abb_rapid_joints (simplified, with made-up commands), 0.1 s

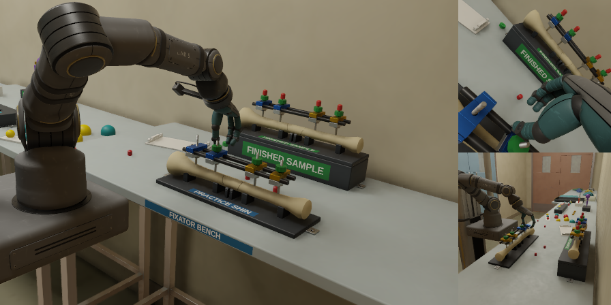R joints -63 -51 -77 127 -59 40 13, 411 -154 120, 0 0 -100, 100 0 0, 31, tips 19 19 104, 20 62 105, 6 62 105. Torso joints 528. Base. Camera -393 -775 423, 76 57 -31, 62 -78 7
MoveAbsJ [-62.5,-51.0,-77.0,126.7,-59.0,40.0,13.1], v10, fine, tool0;
g_MoveTo 30.6;
Set_thumb [19.1,18.8,104.5];
Set_index [19.9,62.2,105.0];
Set_middle [5.5,61.7,105.2];
Set_torso [528.2];
Set_base [0.0,0.0,0.0];

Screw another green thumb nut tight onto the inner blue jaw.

MoveAbsJ [-62.2,-52.7,-78.3,125.0,-58.8,40.9,9.8], v80, fine, tool0;
g_MoveTo 29.9;
Set_thumb [11.1,19.8,104.5];
Set_index [19.9,62.3,105.0];
Set_middle [5.5,61.9,105.3];
Set_base [0.1,0.1,0.0];
